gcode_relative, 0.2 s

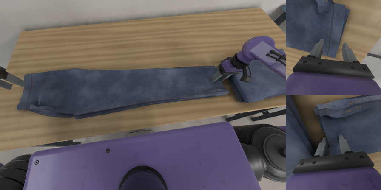R 378 -450 816, 0 13 -99, 0 99 13, 38. L 461 540 871, 0 -15 -99, 0 99 -15, 61. Base. Head -9 66. Camera 109 -9 1347, 40 -6 -91, -15 -99 0

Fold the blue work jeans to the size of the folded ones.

T1 G91 G1 X-0.1 Y2.2 Z-0.3 A0.5 B-0.1 C0.0 S33.1
